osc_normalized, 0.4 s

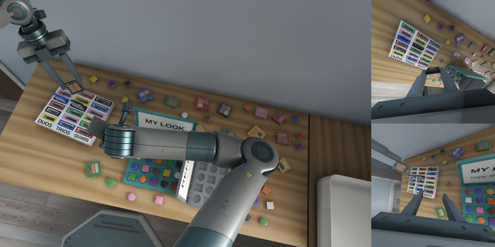R 506 -6 196, 36 43 -83, -18 -84 -51, 64. L 632 129 243, -23 -28 -93, 44 -88 16, 45. Camera 251 -254 978, 38 -2 -93, 14 -99 7

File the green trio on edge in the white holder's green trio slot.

[-0.279, 0.138, -0.286, -0.328, 0.087, 0.324, 0.00, -0.081, 0.343, -0.219, 0.085, -0.213, -0.360, 0.38]
